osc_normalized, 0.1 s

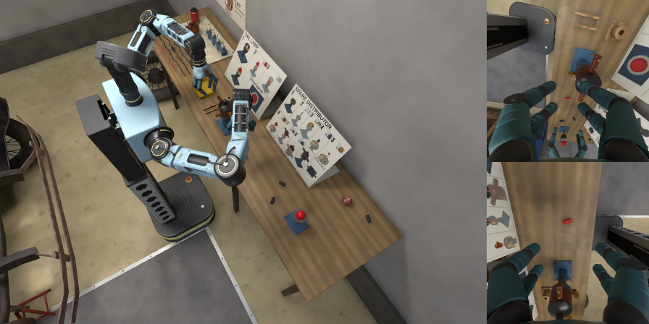R 415 -205 222, 0 1 -100, -100 0 0, 79, tips 19 -48 131, 19 47 131, -19 48 131, -19 -47 131. L 373 49 277, 2 -23 -97, 99 17 -2, 32, tips 19 24 131, 19 -24 131, -19 -24 131, -19 24 131. Base. Camera 63 -831 1219, 24 42 -87, 87 -50 0

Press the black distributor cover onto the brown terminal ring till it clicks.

[0.002, 0.000, -0.001, 0.000, 0.000, 0.000, -0.41, 0.000, 0.000, 0.000, 0.000, 0.000, 0.000, 0.000, 0.000, 0.000, 0.000, 0.000, 0.000, -0.001, 0.004, 0.000, 0.000, 0.000, 0.000, 0.42, 0.000, 0.000, 0.000, 0.000, 0.000, 0.000, 0.000, 0.000, 0.000, 0.000, 0.000, 0.000, 0.000, 0.000, 0.000]
